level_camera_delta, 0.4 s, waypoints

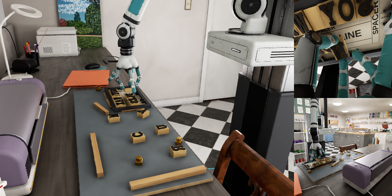R -89 365 1065, 1 100 -3, 79 1 61, 40, tips 0 -27 147, 109 -35 133, 16 22 146, -17 25 147, -104 -33 137. Base. Camera 436, 0 37 93, 100 -1 0

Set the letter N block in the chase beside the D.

R499501506501503500485t500503499i500500500m500500500r502497499l496499497 B500500500
